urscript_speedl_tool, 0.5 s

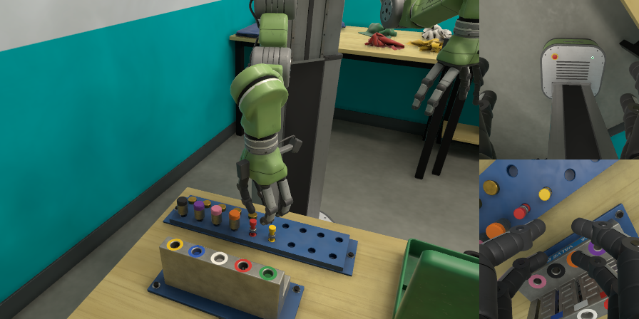R 48 459 568, 7 100 4, 57 -1 -82, 23, tips 18 -20 146, 18 20 147, -18 20 146, -18 -20 146. L 476 312 774, 0 100 0, -92 0 -39, 126, tips 18 74 147, 18 -74 147, -18 -74 147, -18 74 147. Base. Camera 595, 0 51 86, 100 1 0

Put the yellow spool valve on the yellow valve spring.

speedl(in_tool([0.087, -0.033, 0.132, 0.00, -0.01, 0.02]), a=5) # right
rq_move(208) # right
set_thumb([0.000, 0.000, 0.000]) # right
set_index([0.000, 0.000, 0.000]) # right
set_middle([0.000, 0.000, 0.000]) # right
set_ring([0.000, 0.000, 0.000]) # right
speedl(in_tool([0.000, -0.001, 0.000, 0.00, 0.00, 0.00]), a=5) # left
rq_move(0) # left
set_thumb([0.000, 0.000, 0.000]) # left
set_index([0.000, 0.000, 0.000]) # left
set_middle([0.000, 0.000, 0.000]) # left
set_ring([0.000, 0.000, 0.000]) # left
set_base([0.000, 0.000, 0.000])
